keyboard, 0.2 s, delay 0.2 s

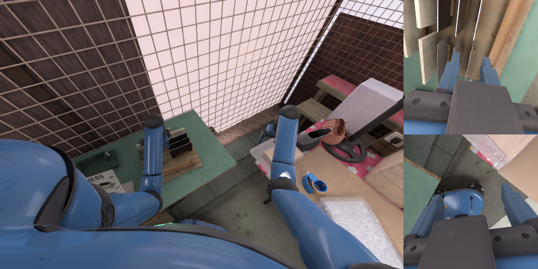R 369 677 440, 0 100 0, 97 0 -24, 94. L -203 695 444, 0 99 14, 44 13 -89, 34. Base. Camera 903, 0 81 59, 100 0 0

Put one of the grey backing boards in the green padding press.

L> a28 f15 w12 k2 e1
